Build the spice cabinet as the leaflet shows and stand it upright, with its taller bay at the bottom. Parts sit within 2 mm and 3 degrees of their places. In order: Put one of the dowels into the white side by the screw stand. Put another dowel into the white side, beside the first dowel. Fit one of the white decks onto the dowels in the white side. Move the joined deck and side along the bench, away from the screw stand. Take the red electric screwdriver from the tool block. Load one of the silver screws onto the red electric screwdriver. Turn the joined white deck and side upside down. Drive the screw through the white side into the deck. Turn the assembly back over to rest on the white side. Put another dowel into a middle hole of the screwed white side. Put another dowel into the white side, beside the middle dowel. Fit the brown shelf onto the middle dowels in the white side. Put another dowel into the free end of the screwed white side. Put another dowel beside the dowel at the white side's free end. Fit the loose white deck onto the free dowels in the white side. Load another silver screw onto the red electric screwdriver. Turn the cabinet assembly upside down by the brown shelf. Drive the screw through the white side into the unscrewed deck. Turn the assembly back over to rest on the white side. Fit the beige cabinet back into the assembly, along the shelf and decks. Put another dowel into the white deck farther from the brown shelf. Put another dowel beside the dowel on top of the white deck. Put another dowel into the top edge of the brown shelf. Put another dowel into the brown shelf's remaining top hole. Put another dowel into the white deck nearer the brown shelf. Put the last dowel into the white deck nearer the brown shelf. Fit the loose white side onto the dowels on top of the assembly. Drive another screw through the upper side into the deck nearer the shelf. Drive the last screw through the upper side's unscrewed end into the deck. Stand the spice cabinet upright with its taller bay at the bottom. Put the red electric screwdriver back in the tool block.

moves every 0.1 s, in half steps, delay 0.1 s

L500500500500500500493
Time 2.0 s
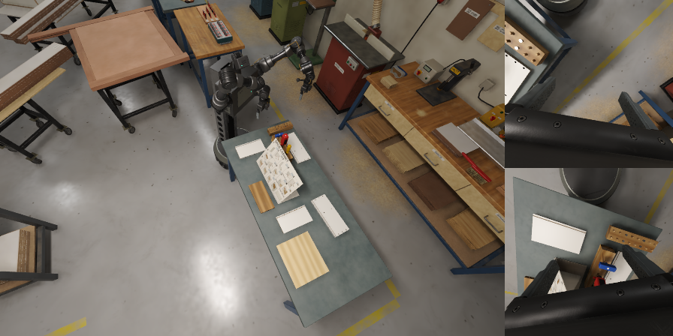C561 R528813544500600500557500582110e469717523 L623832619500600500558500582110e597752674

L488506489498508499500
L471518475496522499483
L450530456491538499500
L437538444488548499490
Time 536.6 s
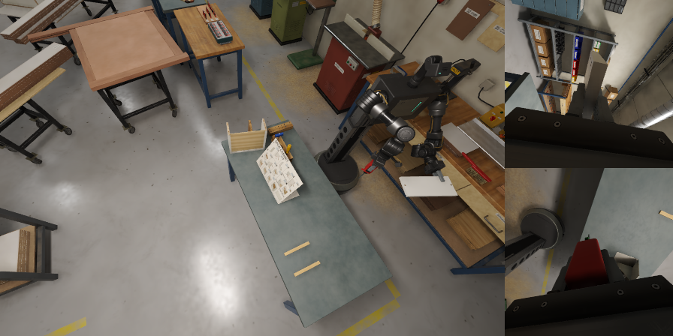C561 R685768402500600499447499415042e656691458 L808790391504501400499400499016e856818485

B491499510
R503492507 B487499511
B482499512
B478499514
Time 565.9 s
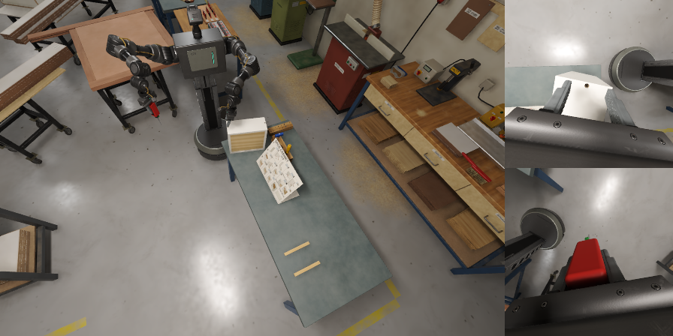C561 R342768501500600499459499409042e306691551 L461809515473596495482500598060e504730575

hold
B501500503
B504500511
B509500524
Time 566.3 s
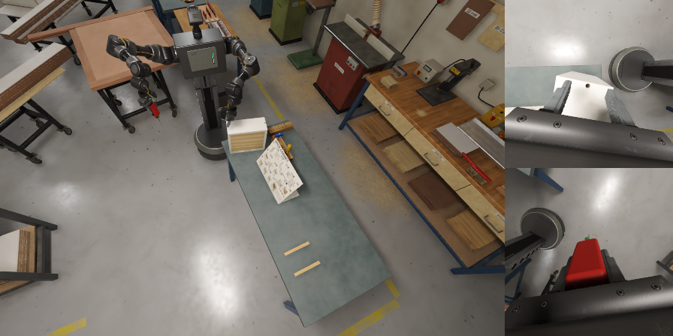C561 R344767500500600499460499408042e307691550 L462809515473596495482500598060e505730575

R508500496 L507504498 B514500538
B518501550
B521501560
R509496500 B524502567
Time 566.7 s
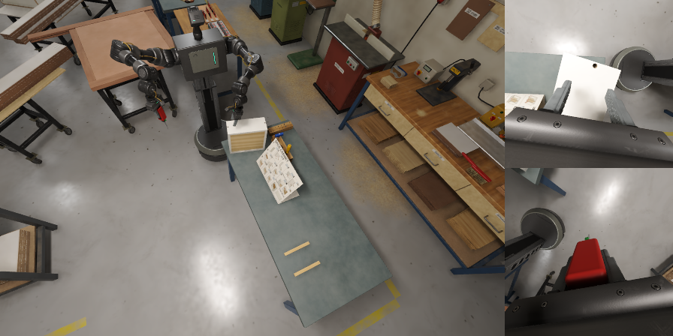C561 R364768489500600499471499404042e325691532 L480809517474596492471500596060e518731583

L502498505 B527502573
B529502578
L503500502 B530502580
B530502581
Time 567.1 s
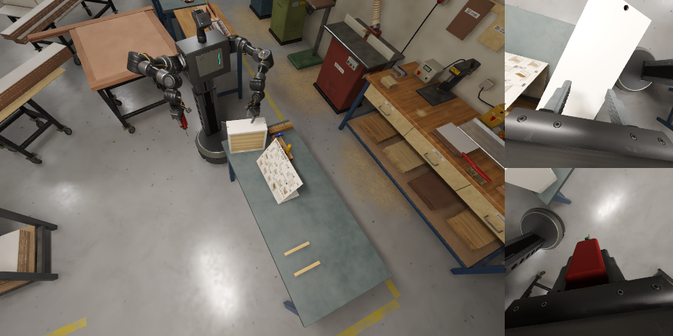C561 R405768475500600499491499400042e360691508 L512809527476596487451500587060e536730601

R503498503 B529502579
B527502575
B525502568
B522501559
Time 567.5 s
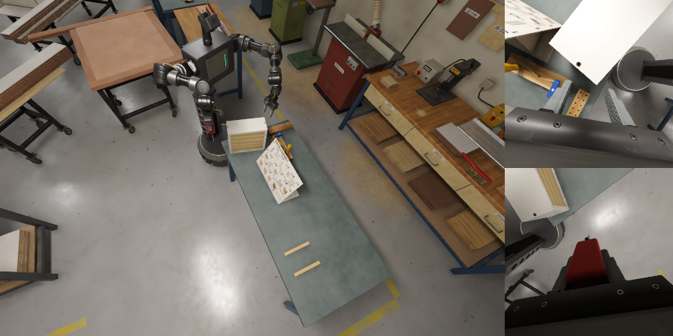C561 R451768470500600499514499401042e397691492 L544810545479596482433500574060e550731621

B518501548
L494498499 B513501537
R493498500 B509501526
R491496501 L493498500 B505501512
